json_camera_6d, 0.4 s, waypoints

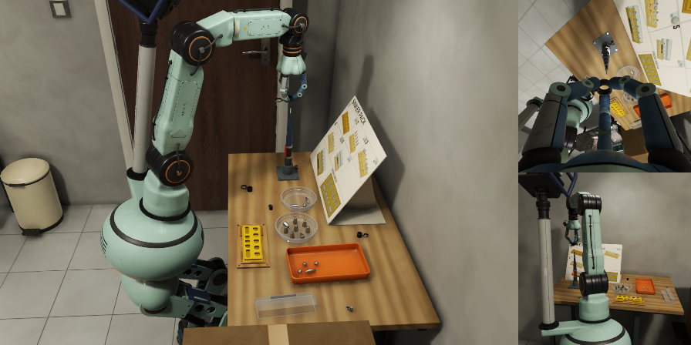R 104 -260 1562, 0 82 57, 51 49 -71, 18, tips 0 -16 146, 14 8 146, -16 9 146. Base. Camera 987, 0 -83 -56
{"arm": {"position": [0.104, -0.260, 1.562], "rotation": [0.862, -0.284, 0.419, 0.506, 0.492, -0.709], "gripper": 0.018, "thumb": [0.000, -0.016, 0.146], "index": [0.014, 0.008, 0.146], "middle": [-0.016, 0.009, 0.146]}, "base": [0.000, 0.000, 0.000]}

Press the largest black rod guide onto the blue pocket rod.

{"arm": {"position": [0.109, -0.239, 1.576], "rotation": [0.858, -0.289, 0.425, 0.514, 0.489, -0.705], "gripper": 0.004, "thumb": [0.000, -0.010, 0.143], "index": [0.005, 0.004, 0.142], "middle": [-0.006, 0.004, 0.141]}, "base": [0.000, 0.000, 0.000]}
